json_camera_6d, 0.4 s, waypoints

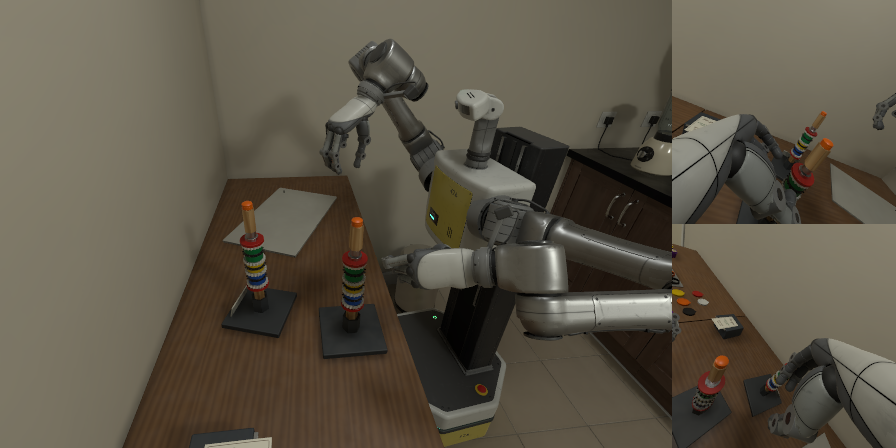R 26 -137 773, -2 85 52, -86 25 -44, 40, tips 14 23 134, 26 78 135, 7 79 135, -11 43 71. L 132 62 667, -34 -3 94, 93 -18 33, 29, tips 15 -20 122, 17 -82 123, 7 -47 80, -11 -44 71. Base. Camera 710, 2 -85 -52
{"right": {"position": [0.026, -0.137, 0.773], "rotation": [0.502, 0.461, -0.732, -0.865, 0.249, -0.436], "gripper": 0.040, "thumb": [0.014, 0.023, 0.134], "index": [0.026, 0.078, 0.135], "middle": [0.007, 0.079, 0.135], "ring": [-0.011, 0.043, 0.071]}, "left": {"position": [0.132, 0.062, 0.667], "rotation": [-0.161, -0.983, -0.092, 0.926, -0.183, 0.331], "gripper": 0.029, "thumb": [0.015, -0.020, 0.122], "index": [0.017, -0.082, 0.123], "middle": [0.007, -0.047, 0.080], "ring": [-0.011, -0.044, 0.071]}, "base": [0.000, 0.000, 0.000]}

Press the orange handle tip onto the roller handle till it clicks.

{"done": true}
